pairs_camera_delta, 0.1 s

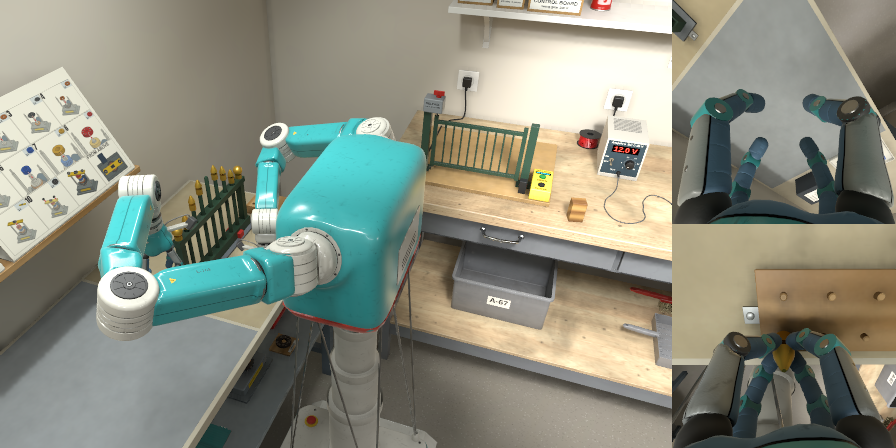R -186 164 1634, 0 80 60, 91 -25 33, 11, tips 0 -12 122, 12 0 123, 0 12 122, -12 0 123. L -389 109 1266, 2 81 59, 96 15 -24, 50, tips 0 32 123, 32 0 123, 0 -32 123, -32 0 123. Base. Camera 1132, -1 -81 -59

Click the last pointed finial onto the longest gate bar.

R: position x=+0 y=-22 z=-17 rotation rx=+0.0 ry=+0.0 rz=+0.0 grip=-11 thumb thumb_x=+0 thumb_y=+20 thumb_z=-13 index index_x=-29 index_y=+0 index_z=-22 middle middle_x=+0 middle_y=-28 middle_z=-20 ring ring_x=+29 ring_y=+0 ring_z=-21 | L: position x=+0 y=+0 z=+0 grip=+1 thumb thumb_x=+0 thumb_y=+0 thumb_z=+0 index index_x=+1 index_y=+0 index_z=+0 middle middle_x=+0 middle_y=+0 middle_z=+0 ring ring_x=-1 ring_y=+0 ring_z=+0 | base forward=+0 left=+0 turn_left=+0.0
